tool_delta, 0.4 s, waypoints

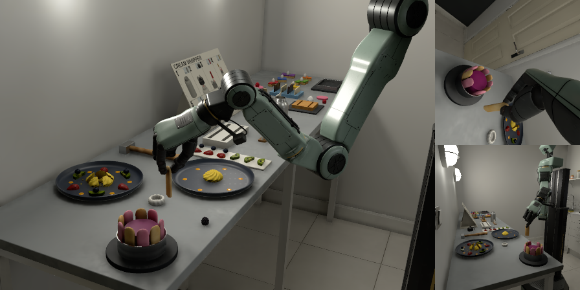R -103 488 1096, -21 90 38, -93 -7 -35, 0, tips 20 43 149, 22 67 151, 8 54 78, -14 51 69. Base. Camera 672, 1 36 93, 100 -3 0

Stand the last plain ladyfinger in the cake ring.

R550533481496501493500t502509497i501491497m500500500r500500500 B500500500
